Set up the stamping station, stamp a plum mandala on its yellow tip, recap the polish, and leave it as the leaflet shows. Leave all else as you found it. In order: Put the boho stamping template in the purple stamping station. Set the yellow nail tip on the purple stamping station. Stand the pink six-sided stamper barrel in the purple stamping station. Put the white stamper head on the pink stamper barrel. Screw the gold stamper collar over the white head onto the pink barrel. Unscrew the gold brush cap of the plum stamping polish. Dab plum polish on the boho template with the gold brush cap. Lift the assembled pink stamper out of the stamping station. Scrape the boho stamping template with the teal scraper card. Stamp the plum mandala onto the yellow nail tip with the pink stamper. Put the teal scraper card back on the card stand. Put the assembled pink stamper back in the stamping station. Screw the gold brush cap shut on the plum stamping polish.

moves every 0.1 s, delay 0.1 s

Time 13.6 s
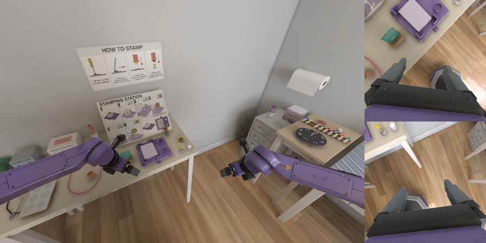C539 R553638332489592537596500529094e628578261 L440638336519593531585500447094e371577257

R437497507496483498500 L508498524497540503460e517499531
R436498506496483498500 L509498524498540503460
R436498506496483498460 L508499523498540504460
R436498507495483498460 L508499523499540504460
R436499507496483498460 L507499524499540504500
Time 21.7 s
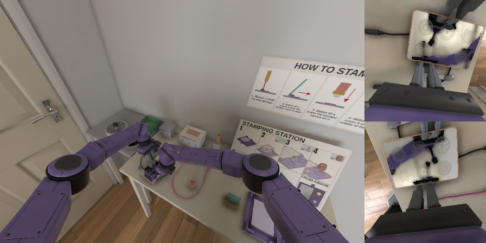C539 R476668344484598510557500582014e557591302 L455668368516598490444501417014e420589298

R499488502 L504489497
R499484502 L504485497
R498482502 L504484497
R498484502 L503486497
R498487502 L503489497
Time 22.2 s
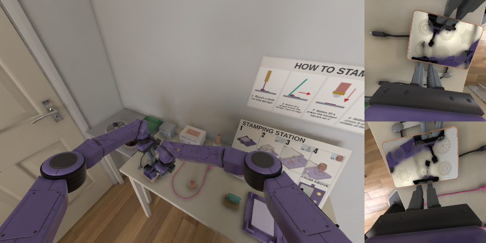C539 R476663344485598510557500582014e557589302 L455663368515598490444501417014e419586298

R498492502
L504497498499500499500
hold
hold
hold
R501494502501498501500 L505496496499498499500
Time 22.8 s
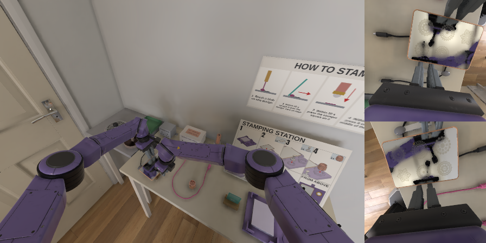C539 R476661344485598510557500582014e558587303 L455661368516598490444501417014e418585298

R505489502501496501500 L507491494499496499500
R513480502501492501500 L512482491499493499500
R521473502501488501500 L518474488499489499500
R531468501501485501500 L525469485499486499500
R537467500501484501500 L531468482499484499500
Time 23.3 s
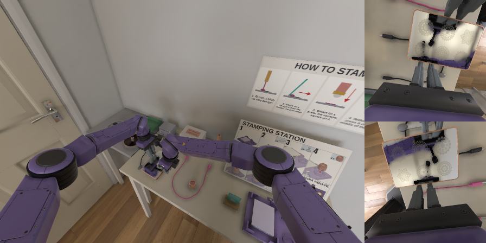C539 R482655344484598509548500588014e563584303 L459655366517598492452501412014e415582297

R542469499501483501500 L536471480499483499500
R545473499500482501500 L540475479499483499500
R546477498500482501500 L542479478499483499500
R547481498500482501500 L544482478499483499500
R548485497501482501500 L546485476499483499500
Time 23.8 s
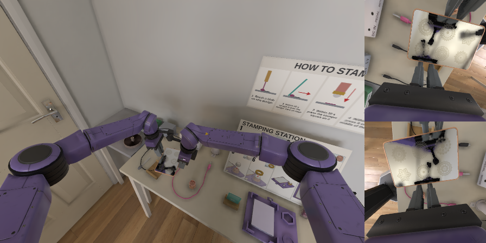C539 R501643343482598504524501597014e581576301 L473644359518598497477501403014e411575296

R548487497501482501500 L547488476499483499500
R548490496501482501500 L548490476499483499500
R546491496500483501500 L548492476499483498500
R543494495500486500500 L546494478499486498500
R538496495500489500500 L543496481499489498500
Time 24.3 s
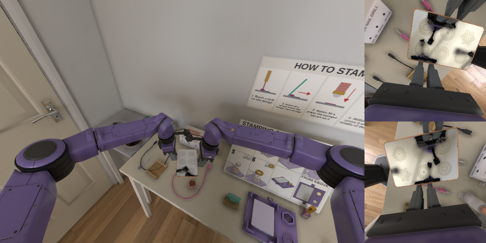C539 R523639341481598499498501600014e598572293 L492639350518598502503501400014e415573298

R529498495500493501500e520502486 L534498486499493499500
R519498496500496501500e515503489 L525499490
R508498497 L515499494
L508499497
R497499499
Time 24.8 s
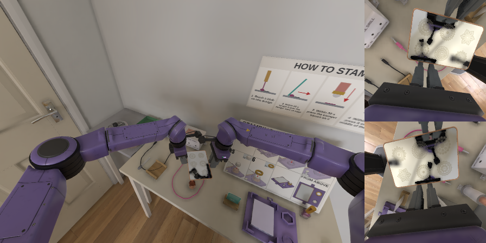C539 R534638340481598497490501599014e607572287 L502638345518598503511501401014e422572299

hold
hold
hold
B500500499
B500500496
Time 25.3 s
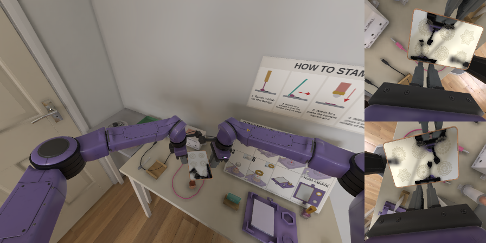C539 R534638340482598498490501599014e607572287 L502638345518598502511500401014e422572299

B499500493
B499500490
B498500488
B498500486
B498500484
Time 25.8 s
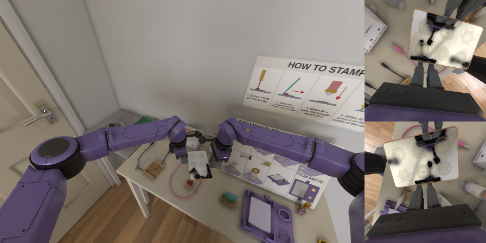C539 R534638340482598497490501599014e607572288 L502638345518598502511500401014e422572299

B498500483
L504500499 B498500482
B498500482
B498500483
B498500484
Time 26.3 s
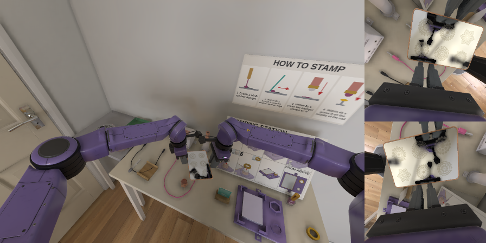C539 R534638340482598498490501599014e607572288 L502638345518598502511500401014e422572299

B498500485
B499500486
B499500487
B499500490
B499500493
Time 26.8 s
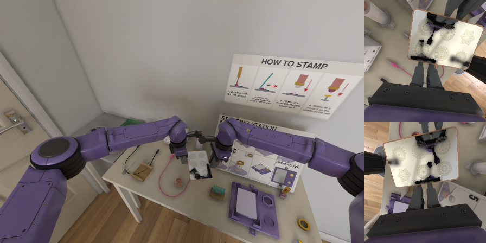C539 R534638340482598498490501599014e607572288 L502639345518598502511500401014e422572299

B499500496
hold
B500500498
B500500496
B499500493
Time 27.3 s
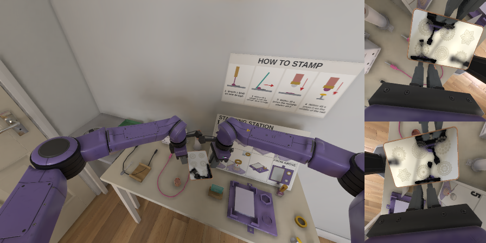C539 R534638340482598498490501599014e607572287 L503638345518598502511500401014e422572300

B499500490
B499500487
B499500485
B498500484
B498500484
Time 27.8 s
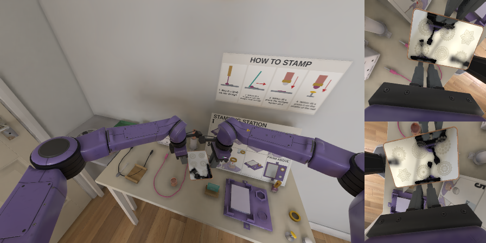C539 R534638340482598498490501599014e607572288 L502638345518598502511500401014e422572299

B498500483
B498500482
B498500482
B498500483
B498500485
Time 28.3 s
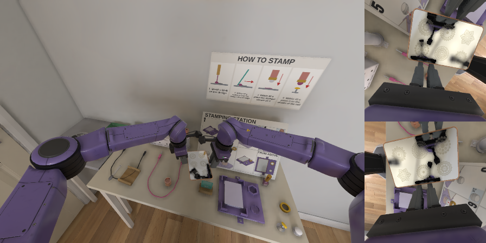C539 R534638340482598498490501599014e607572288 L502638345518598502511500401014e422572299

B498500487
B498500489
B499500491
B499500493
hold
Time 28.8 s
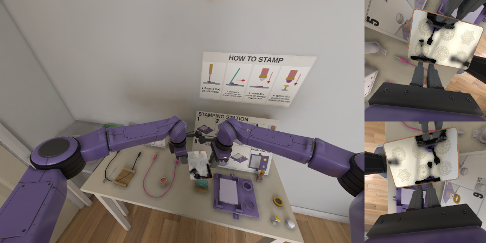C539 R534638340482598498490501599014e607572287 L502638345518598502511500401014e422572299

B500500498
B500500498
B500500495
B499500492
B499500489
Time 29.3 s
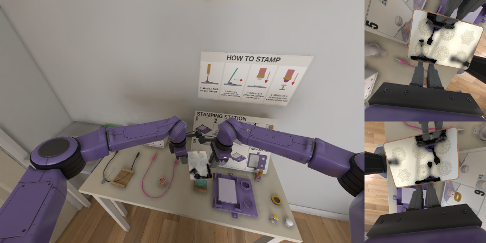C539 R534638340482598498490501599014e607572287 L503639345518598502511500401014e422572299

B498500487
B498500485
B498500484
B498500483
B498500483
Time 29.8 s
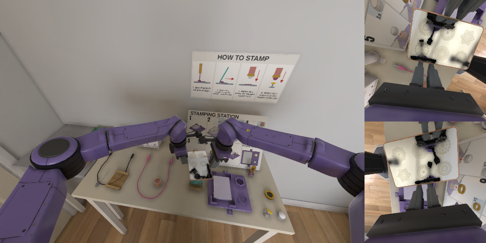C539 R534638340482598498490501599014e607572288 L503638345518598502511500401014e422572299

B498500482
B498500483
B498500484
B498500485
B499500487
